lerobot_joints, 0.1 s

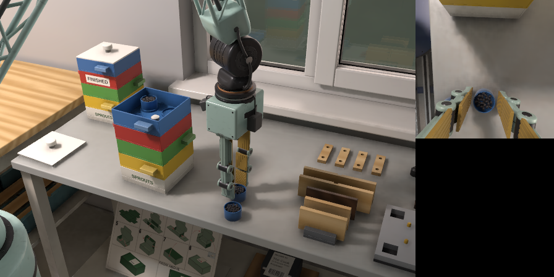R joints 35 35 126 0 19 64, 523 -347 45, 0 0 -100, 99 -16 0, 50. Torso joints 37. Base. Camera -321 -714 739, 76 39 -52, 44 -90 -3
{"j1.pos": 35.2, "j2.pos": 34.7, "j3.pos": 126.2, "j4.pos": 0.4, "j5.pos": 19.1, "j6.pos": 63.6, "grip.pos": 28, "t1.pos": 36.9, "forward.pos": 0.0, "left.pos": 0.0, "turn_left.pos": 0.0}

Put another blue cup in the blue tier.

{"j1.pos": 35.2, "j2.pos": 35.1, "j3.pos": 126.4, "j4.pos": 0.4, "j5.pos": 18.4, "j6.pos": 63.6, "grip.pos": 28, "t1.pos": 37.0, "forward.pos": 0.1, "left.pos": 0.0, "turn_left.pos": 0.0}
